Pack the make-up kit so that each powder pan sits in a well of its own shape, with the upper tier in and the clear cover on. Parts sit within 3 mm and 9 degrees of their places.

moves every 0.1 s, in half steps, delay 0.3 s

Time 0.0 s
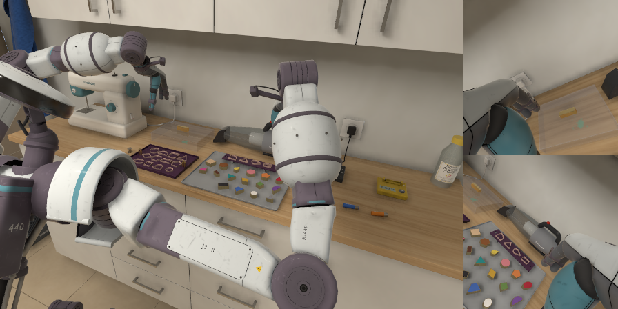C528 R541598452500600500516500599119t521486652i530630654m506630655e540621344 L430599543500600500485500401119t522514652i530370654m506370654e312567522

hold
B499499500
B498496500
B496491500
B493486500
B490481500
B488477500
B486474500
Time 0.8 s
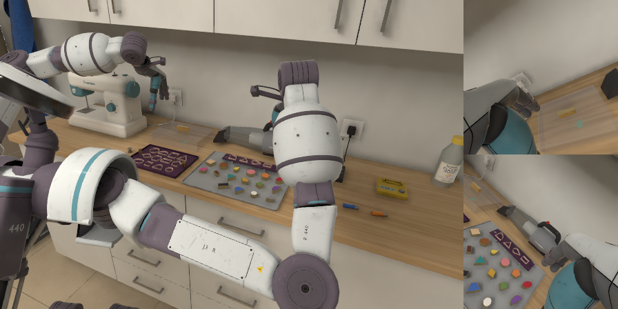C528 R542598451500600500516500599119t521486652i530630654m506630655e541621343 L431599542500600500485500401119t522514652i530370654m506370654e313567521

B485471500
B483468500
B482464500
B481462500
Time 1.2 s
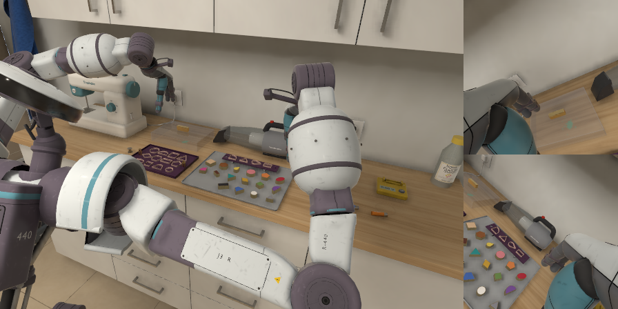C528 R550598445500600500516500599119t521486652i530630654m506630655e549621338 L439599536500600500485500401119t522514652i530370654m506370654e321567515

B480461499
B479460499
B479459500
B479459500
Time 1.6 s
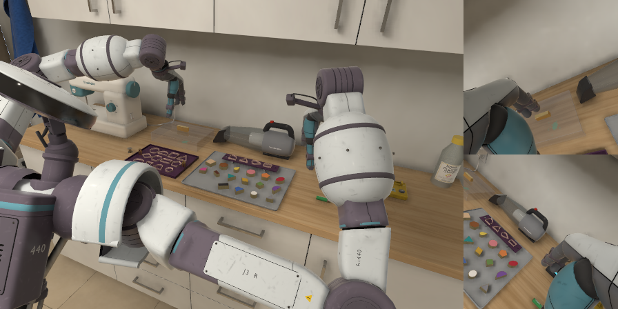C528 R562598436500600500516500599119t521486652i530630654m506630655e562621328 L452599527500600500485500401119t522514652i530370654m506370654e333567506

B479460500
B479461500
B480462500
B482464500
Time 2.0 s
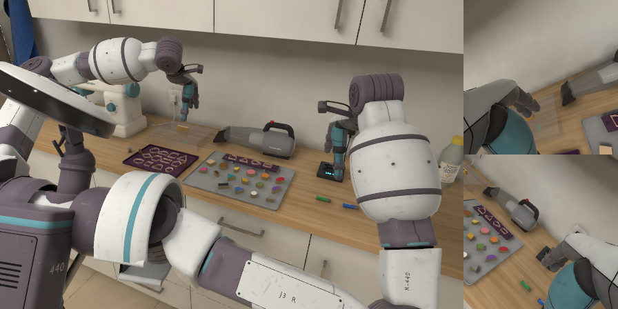C528 R577598425500600500516500599119t521486652i530630654m506630655e576621317 L467599516500600500485500401119t522514652i530370654m506370654e348567495

B483467500
B485470500
B486474500
B488477500
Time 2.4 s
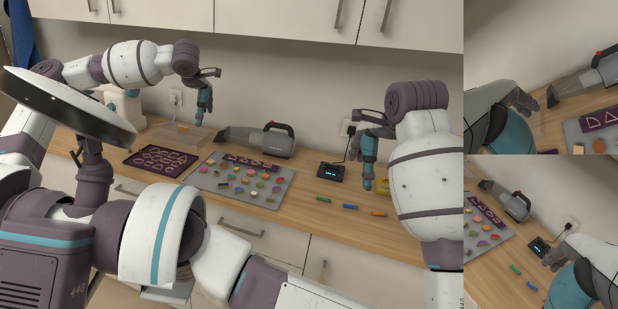C528 R591598414500600500516500599119t521486652i530630654m506630655e590621307 L481599505500600500484500401119t522514652i530370654m506370654e362567484

B490482500
B493486499
B496491499
B498495500
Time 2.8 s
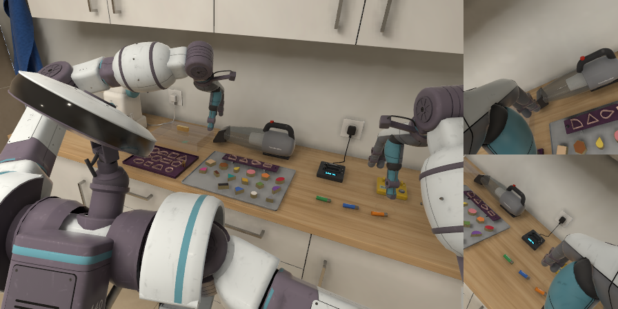C528 R602598407500600500516500599119t521486652i530630654m506630655e600621299 L491599498500600500485500401119t522514652i530370654m506370654e372567477

hold
hold
hold
hold
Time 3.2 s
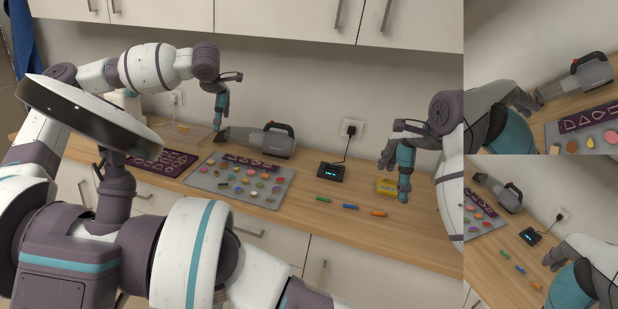C528 R606598404500600500516500599119t521486652i530630654m506630655e604621296 L495599495500600500484500401119t522514652i530370654m506370654e377567474

hold
hold
Li498500500m500512500
Li495500500m500541491
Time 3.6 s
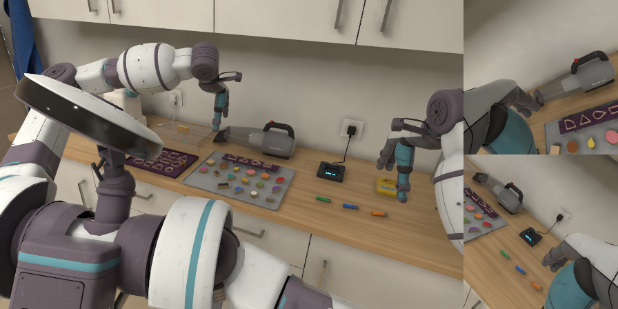C528 R605598404500600500516500599119t521486652i530630654m506630655e604621296 L494599495500600500484500401119t522514652i530370654m506370654e376567474

Li493500499m501566465
Li494500499m502559445
Lm500532453
Li497498499m500511476
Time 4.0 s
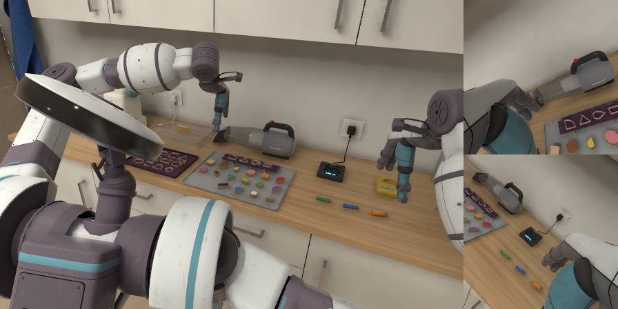C528 R605598404500600500516500599119t521486652i530630654m506630655e604621296 L495599495500600500484500401115t522514652i528371653m506385654e376567474

Li499499500m501503492
Lm501502494
hold
Lt500499500i500502500
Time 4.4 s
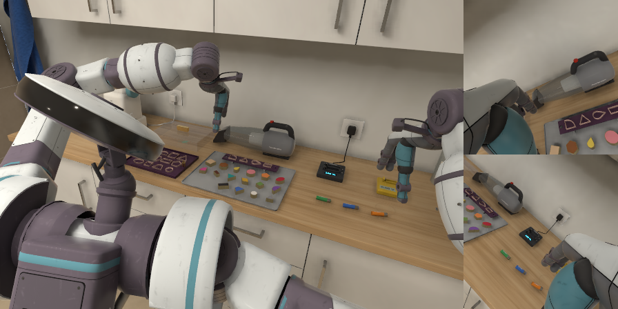C528 R605598404500600500516500599119t521486652i530630654m506630655e604621296 L495599495500600500484500401086t522514652i522371653m508444599e376567474

R503500498 Lt500496501i499505501
R506500494 L501500497500498500500t500493502i499507502
R514500488 L503500494500496500500t500490501i500509501
R522500483 L507500487500492500500t500489501i500511501
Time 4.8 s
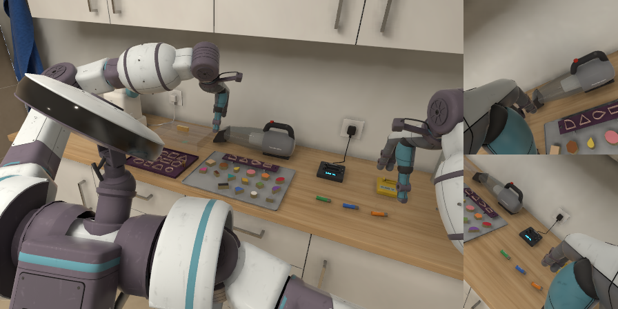C528 R605598404500600500516500599119t521486652i530630654m506630655e604621296 L495599495500600500484500401085t522514652i522371653m509446593e376567474

R526500481 L511500482500488500500t500489500i500511500
R522500483 L513500479500486500500t500491499i500510500
R514500488 L512500477501486502500t500491499i500510500
R508500493 L512500477501484502500t500490500i500511500
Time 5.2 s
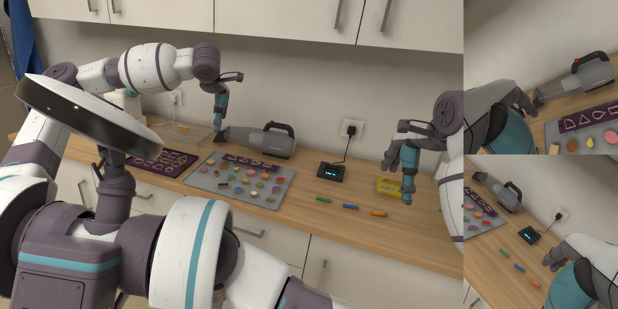C528 R608598402500600500516500599119t521486652i530630654m506630655e604622295 L495599494500600500487500401069t522503654i522382655m509446593e378567474

L512500477500484500500t500489500i500511500
L514500476500484500500t500489500i500511500
L514500476500486500500t499490500i500511500
L514500476500484500500t500490500i501511500
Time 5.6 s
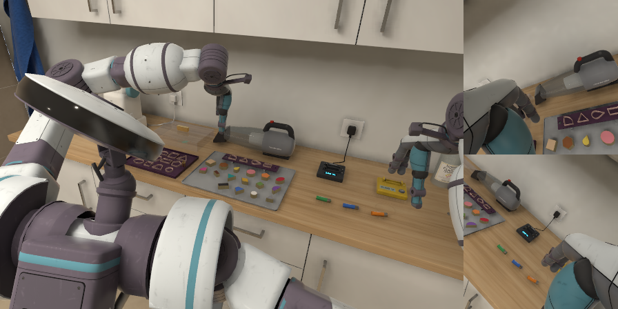C528 R611598399500600500516500599119t521486652i530630654m506630655e603623294 L498599490500600500498500400051t522491653i522395655m509446593e383564474

L514500476500484500500t500491500i501510500e531476490
L514500476499484503500t500491500i500505500e530464483
L514500476499486503500t500501500e524462482
L514500476500484500500t500493498i501510498m500500498e527466483
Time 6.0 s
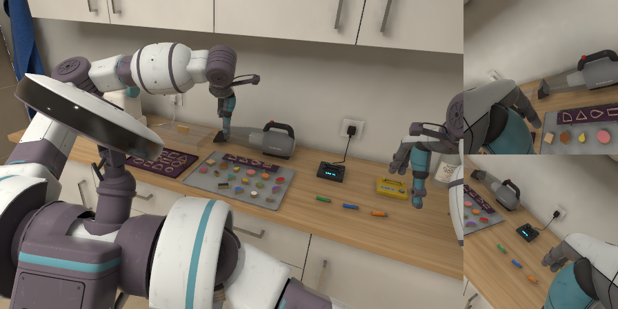C528 R611598399500600500516500599119t521486652i530630654m506630655e603623294 L500599485501600500508500400031t521479653i522408655m509446593e389562473

L512500477500484500500t500499500i500502500m499500500e526472485
L512498477500484500500t500496500m500500501
L512500477500486500500t500497500i500502500m500500501e530482488
L514500476500484500500t501488498i502512497m500500497e527474483
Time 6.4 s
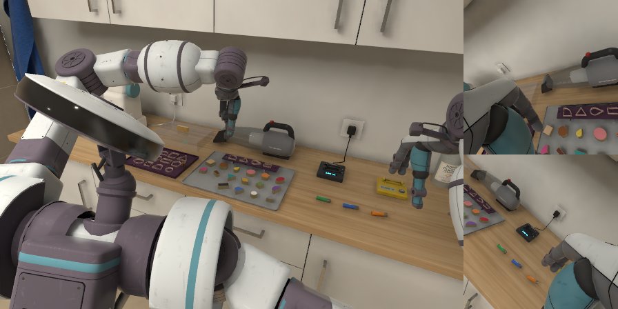C528 R611598399500600500516500599119t521486652i530630654m506630655e603623294 L503599480500600500519500402022t521473653i523415654m509446593e395555470

L514508476500484500500t500499500i500498500m500499500e528466477
L514516476500484500500i499494501m500500501e529474482
L514540476500486500500e533496493
L512564477500486500500t500503501e534514504
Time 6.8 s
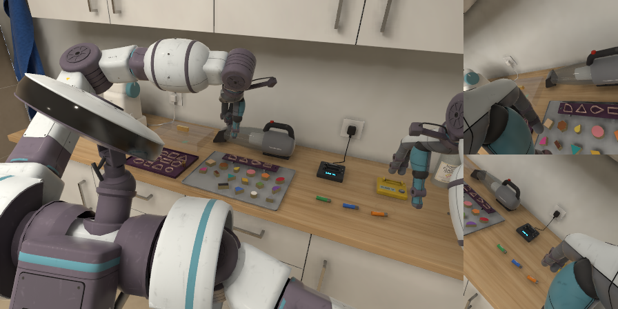C528 R611598399500600500516500599119t521486652i530630654m506630655e603623294 L506599475500600500530500405013t522466652i523421654m509446592e400551467

L513586479498484501500
L513592479498484501500
L513596482500486500500
L509594483500490500500e533538514
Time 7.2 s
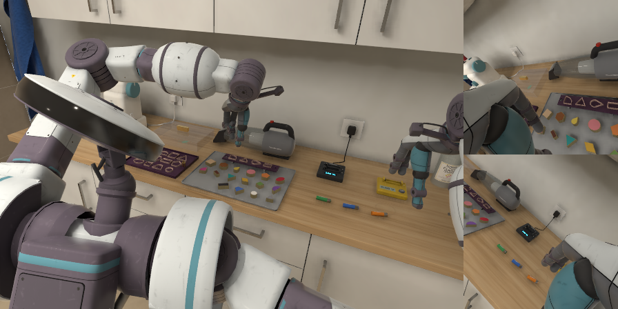C528 R611598399500600500516500599119t521486652i530630654m506630655e603623294 L508607470501600501540501408017t521468653i523416655m509446593e406549465

L505592488500494500500
L502588492500496500500
L501574497
L500558500
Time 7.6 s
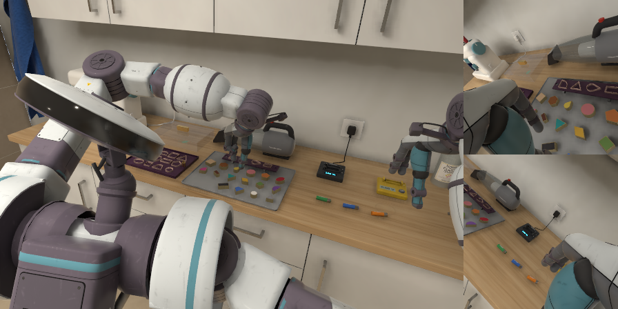C528 R611598399500600500516500599119t521486652i530630654m506630655e603623294 L511626466500600501549500413018t521469653i523415655m509446593e414557468

L500536500
L500518500
L500506500
L500502500
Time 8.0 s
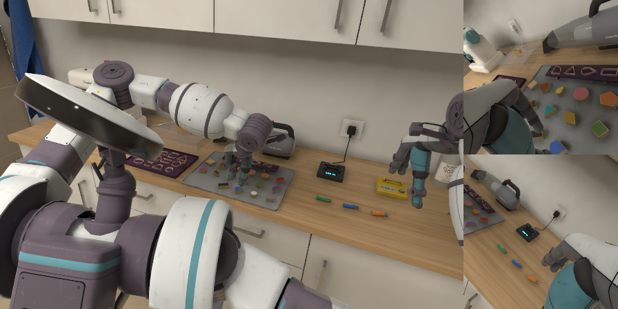C528 R611598399500600500516500599119t521486652i530630654m506630655e603623294 L511640465500600501551500414018t521469653i523415655m509446593e417565471

hold
hold
L504506503
L507514505e511504499
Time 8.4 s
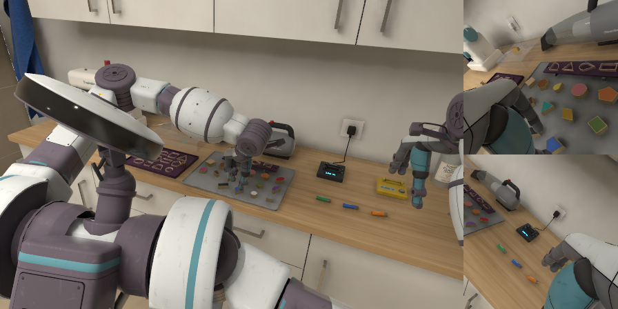C528 R611598399500600500516500599119t521486652i530630654m506630655e603623294 L511643465500600501550500414018t521469653i523415655m509446593e417566472

L507528505501500502500e515506498
L504534503
L503528501
L500516500t500497500i500501500
L500506500t500494500i501504500
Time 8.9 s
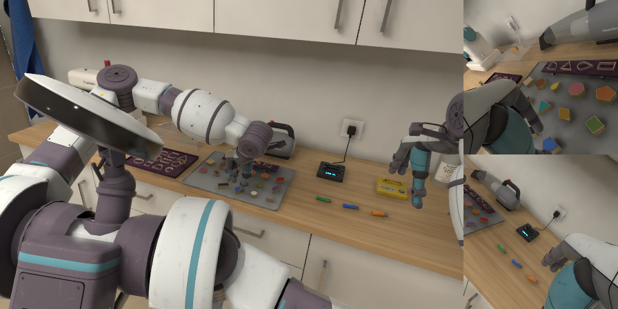C528 R611598399500600500516500599119t521486652i530630654m506630655e603623294 L512645466500600501550501414018t521469653i523415655m509446593e419567471

L499504498t500494500
L500502500t500495500i501505500
Lt500495500i500504500
Lt500495500i500504500
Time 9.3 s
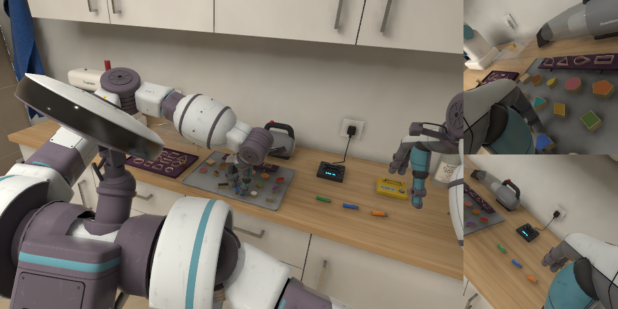C528 R611598399500600500516500599119t521486652i530630654m506630655e603623294 L512650466500600501550501414015t522466653i523416655m509446593e420569472

Lt500497499i500503499
Lt501491497i501509497m500500497
L500498500t501485495i502515495m500501496
L500492500t501483494i502516495
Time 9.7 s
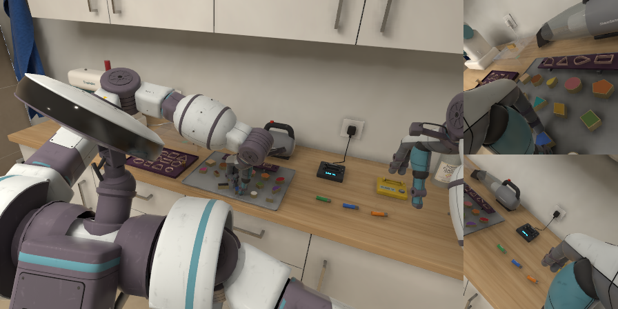C528 R611598399500600500516500599119t521486652i530630654m506630655e603623294 L512650466500600501550501414008t521462654i523420655m509446593e420569472

L498482501i503516495m500500496
L495466503t502484495m500500496
L487454505500504500500m500500496
L465458515500512500500m500500496
L439472527500522500500e413478508
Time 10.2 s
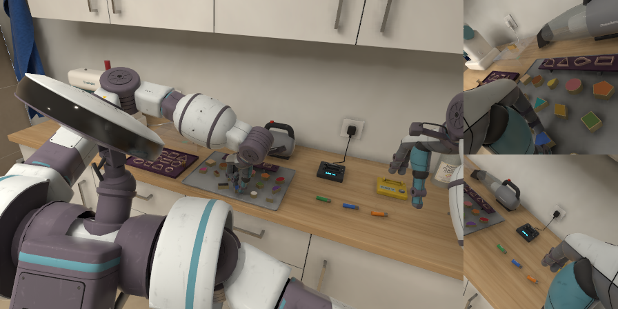C528 R611598399500600500516500599119t521486652i530630654m506630655e603623294 L512649466500600501550501414006t521460653i523422654m509446589e420569472

L410486544499530498500m500500496e373486511
L390494553497536499500e341498511
L379500558498540501500m500500497e326508504
L379500558500542500500e320518493
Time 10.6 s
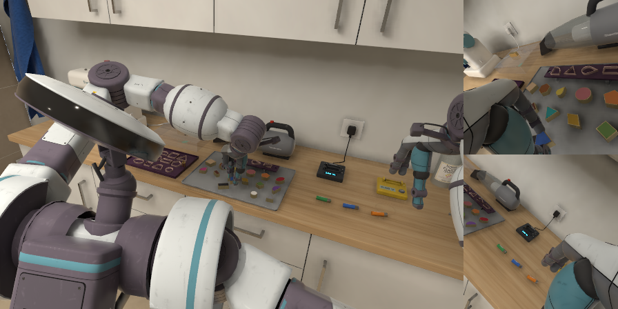C528 R612598399500600500516500599119t521486652i530630654m506630655e603623294 L506641469500600501543501410006t521460652i524422654m509446584e410564472

L380500556500542500500m500499498e315522480
L378500557500540500500e315534468
L378500557500540500500e319540455
L378500557499540498500e320546440
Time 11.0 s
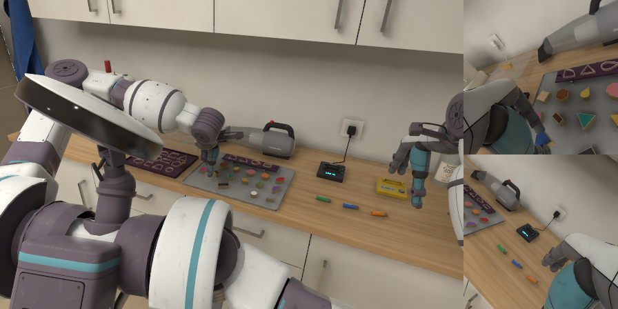C528 R611598399500600500516500599119t521486652i530630654m506630655e603623294 L486641479500600501521501402006t521460652i524422654m509446581e376565473

L380500556499542498500e332550429
L384500556500540500500e351552425
L399500549500534500500e379548430
L417502540499528498500e411538440
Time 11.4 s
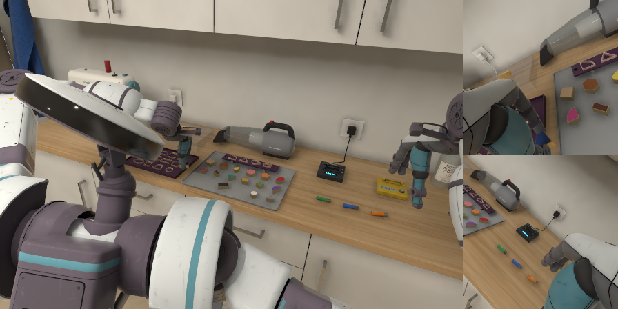C528 R611598399500600500516500599119t521486652i530630654m506630655e603623294 L459641492500600501489501401006t521460652i524422654m509445579e340572465

L446510526499520498500
L469516515500510500500
L488524507500504500500
L497524504t504484495i502516495m500499499
